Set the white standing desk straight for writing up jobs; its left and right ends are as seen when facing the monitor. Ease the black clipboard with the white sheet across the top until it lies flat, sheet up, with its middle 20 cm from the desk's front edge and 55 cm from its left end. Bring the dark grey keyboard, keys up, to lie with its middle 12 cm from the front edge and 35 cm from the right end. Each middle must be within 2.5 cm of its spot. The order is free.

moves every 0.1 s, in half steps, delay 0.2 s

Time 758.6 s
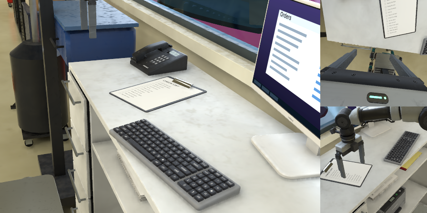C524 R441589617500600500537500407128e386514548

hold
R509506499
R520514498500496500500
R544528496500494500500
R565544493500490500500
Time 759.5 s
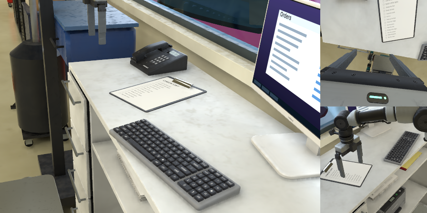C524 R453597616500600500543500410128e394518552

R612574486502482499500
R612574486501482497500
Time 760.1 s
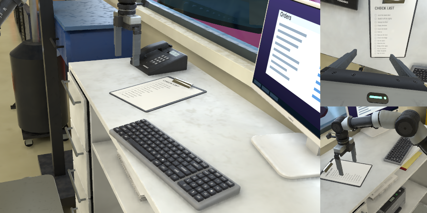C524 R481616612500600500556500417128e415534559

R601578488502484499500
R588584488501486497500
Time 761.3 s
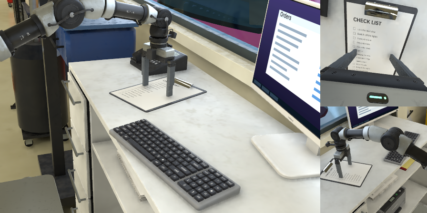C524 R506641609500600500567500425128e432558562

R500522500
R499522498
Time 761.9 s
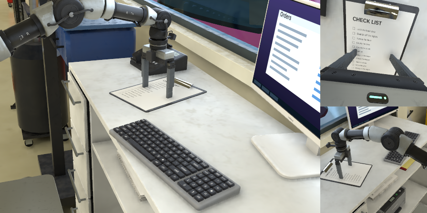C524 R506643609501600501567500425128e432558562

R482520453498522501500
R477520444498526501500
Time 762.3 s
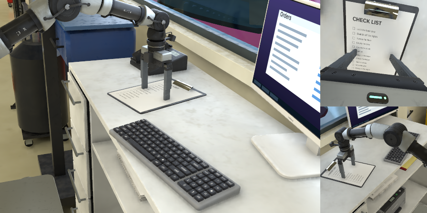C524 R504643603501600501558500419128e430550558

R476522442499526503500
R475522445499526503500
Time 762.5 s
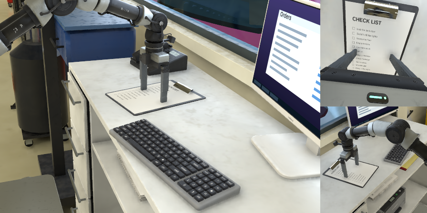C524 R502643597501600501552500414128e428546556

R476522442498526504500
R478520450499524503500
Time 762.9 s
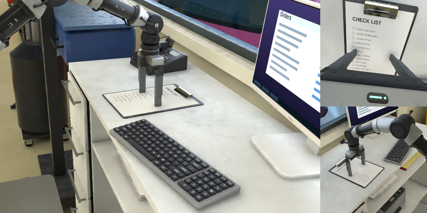C524 R499643590501600501541500409128e425541553

hold
hold
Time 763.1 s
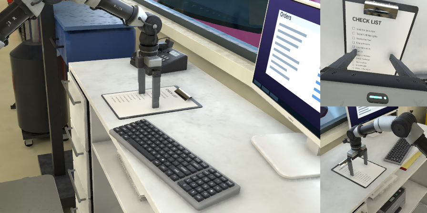C524 R498643587501600501536500407128e424538552

hold
R500498500500500500500
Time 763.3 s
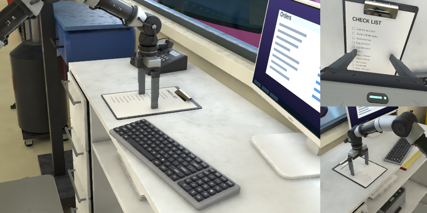C524 R498643586501600501535500406128e424538551

R497486499499500503500
R494468494
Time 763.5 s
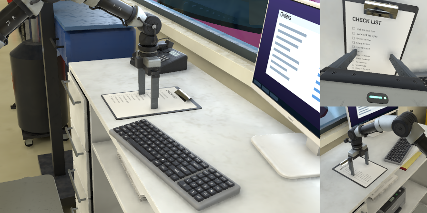C524 R498643586501600500535500406128e423538551

R494440478
R495424455500498500500
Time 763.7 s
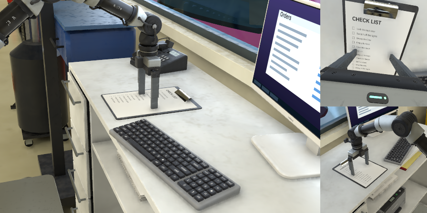C524 R497641586500600500535500406128e423537551

R499438418500496500500
R497464386500492500500
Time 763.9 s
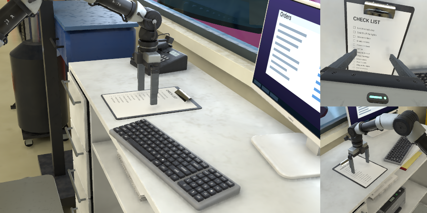C524 R497635583500600500535500406128e421534549

R498488368500490500500
R497496359498490501500
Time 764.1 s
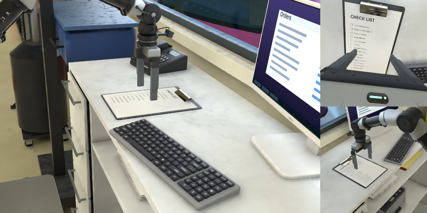C524 R497630574500600500537500407128e419530544

R497500359498492501500
R496500357498492501500
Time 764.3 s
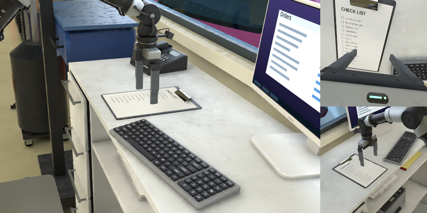C524 R496630565501600500539500408128e418528541

R496500357500492500500
R496500357500490500500
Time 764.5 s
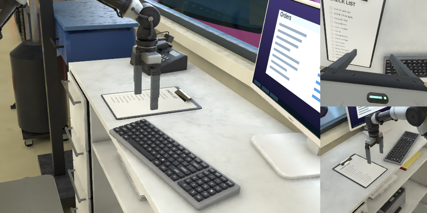C524 R496630550500600500542500409128e416525533

R497500359500490500500
R499500358498490501500
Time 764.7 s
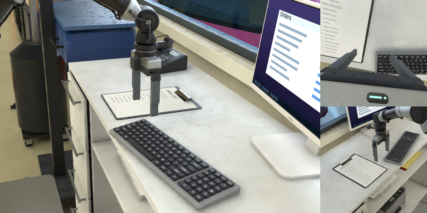C524 R496630541500600500544500410128e416524531

R499498358498492501500
R498500356498492501500
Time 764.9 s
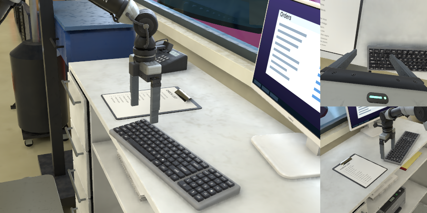C524 R495630526500600500547500412128e415523524

R496500357500492500500
R496502357500490500500
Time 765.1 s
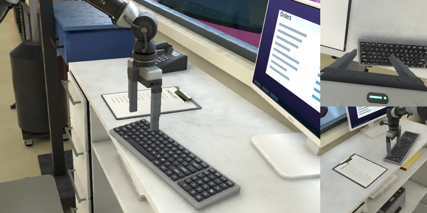C524 R495630517500600500549500413128e415523521

R496504361500490500500
R498512372500492500500
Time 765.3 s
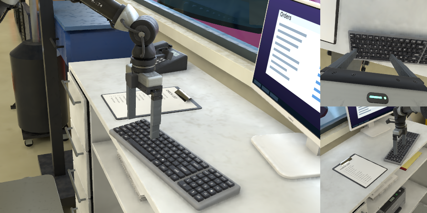C524 R495630504500600500551500414128e415523517

R497528407
R499540445
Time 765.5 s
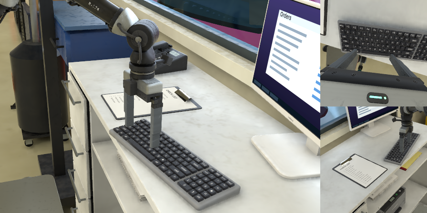C524 R495630492500600501554501416128e416524512

R501534478497498499500
R500520493
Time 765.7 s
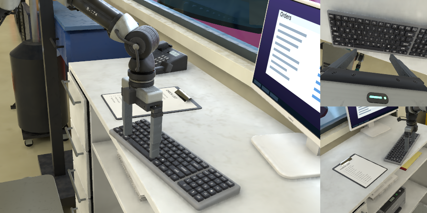C524 R494633484500600501555501416128e417525508

hold
hold
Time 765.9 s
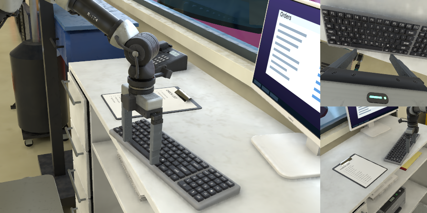C524 R495636483500600500555500417128e419527506

hold
R500502500
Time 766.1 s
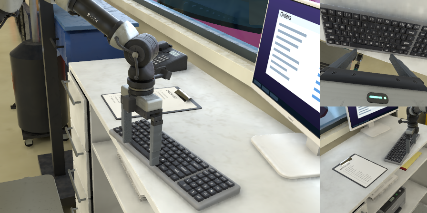C524 R494636483500600500556500417128e419527506

R500516500
R500528500
R500532500
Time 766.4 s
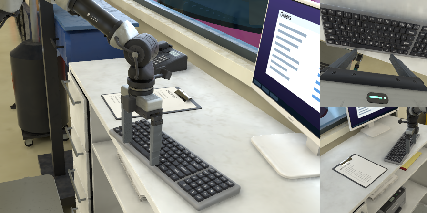C524 R494637483500600500556500417128e419527506

R500528500
R503522498500502500500
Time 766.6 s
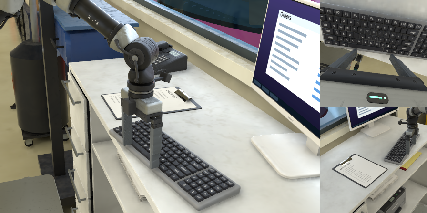C524 R495640483500600500556500417128e420528506

R508520493500504500500
R516520484500510500500
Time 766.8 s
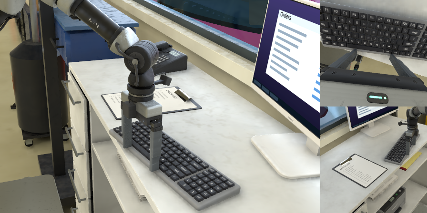C524 R495640483500600500556500417128e420528506

R524520474500516500500
R527520471498520501500
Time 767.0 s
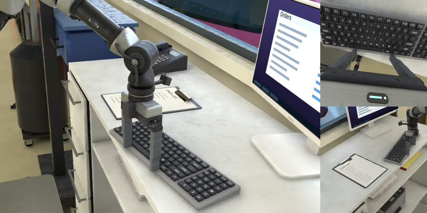C524 R495640482501600500555500417128e421528506

R532518463499524503500
R534520459499526503500
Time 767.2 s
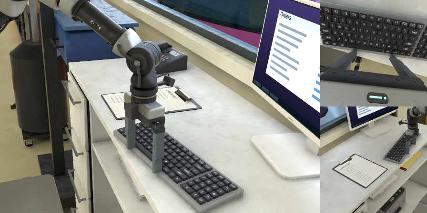C524 R498640480501600501551500414128e423530504

R532518463499524503500
R524518470499522503500
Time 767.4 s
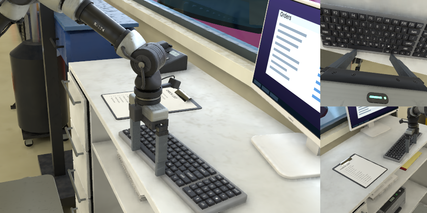C524 R501640477501600501545500411128e425533503

R519518477499516503500
hold
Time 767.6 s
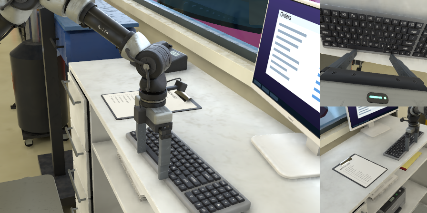C524 R504640474501600501540500408128e427535502

hold
hold
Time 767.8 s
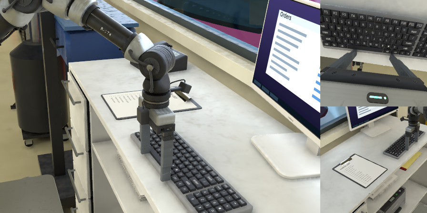C524 R505640473501600501538500408128e428536502

hold
hold
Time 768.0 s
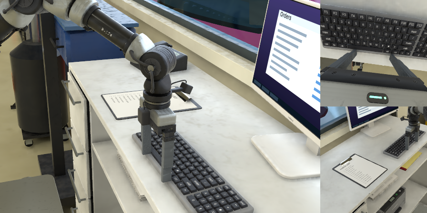C524 R505640473501600501537500407128e429537501

R501490497
R498472497
R495440499
R488410503
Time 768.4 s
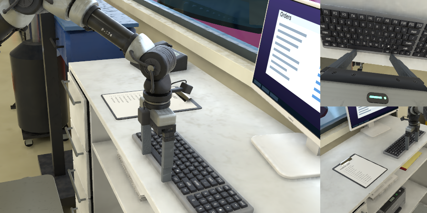C524 R505640473501600500537500407128e429537502

R474394508
R459392512
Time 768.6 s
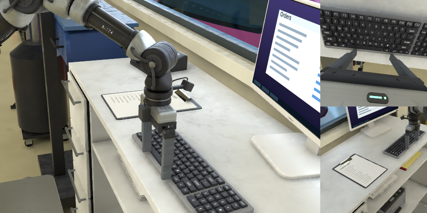C524 R505634472500600500536500407128e426534502

R443394517
R439398519
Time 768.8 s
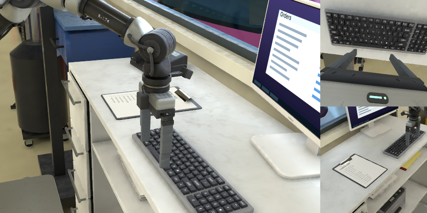C524 R503625473500600500536500407128e422530504

R445416518
R457436513
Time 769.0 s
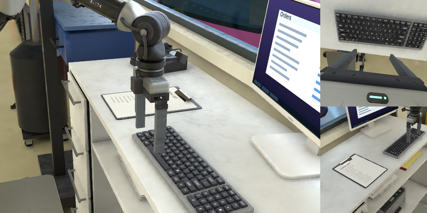C524 R499618474500600500536500407128e419527505

R474464508
hold
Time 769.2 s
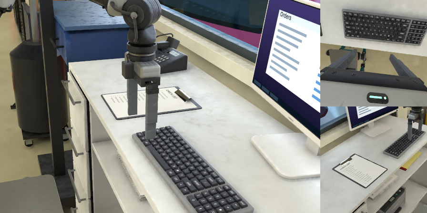C524 R493609476501600500536500407128e411521507

hold
hold
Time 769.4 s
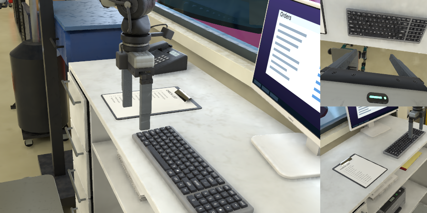C524 R491606476500600500536500407128e410520507

R500500500
hold
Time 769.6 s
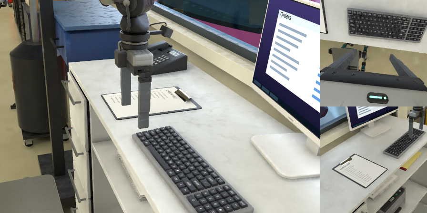C524 R491606477500600500536500407128e410520507

hold
hold
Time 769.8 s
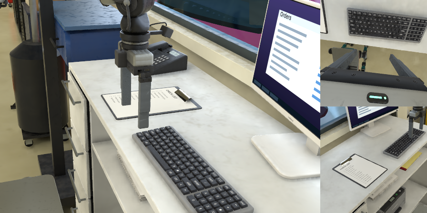C524 R491606477500600500536500407128e410520507

hold
hold
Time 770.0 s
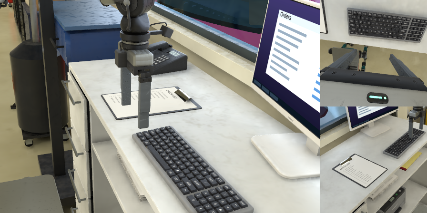C524 R491606477500600500536500407128e410520507

hold
hold
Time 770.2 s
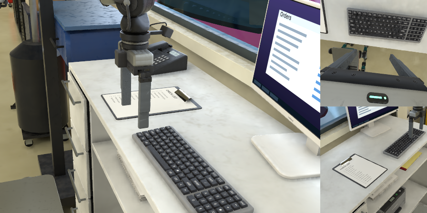C524 R491606476500600500536500407128e410520507

done
